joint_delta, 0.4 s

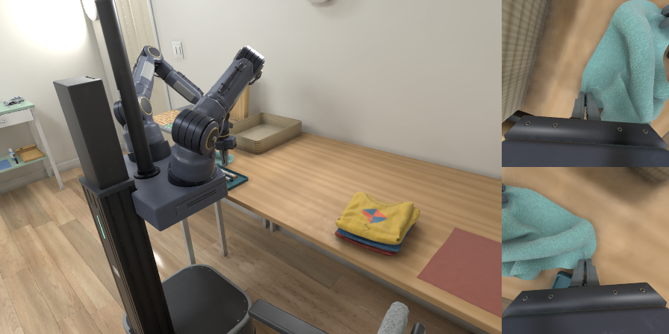R joints -21 71 22 97 -62 44 57, 373 88 796, 0 0 -100, 49 -87 0, 4. L joints 35 52 30 109 -74 44 -21, 426 251 795, 0 0 -100, -94 -34 0, 4. Torso joints 549. Base. Camera -445 -1000 1423, 60 67 -44, 72 -69 -8

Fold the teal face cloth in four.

R505497509498502514461496 L502494504503505503487496 B500500500
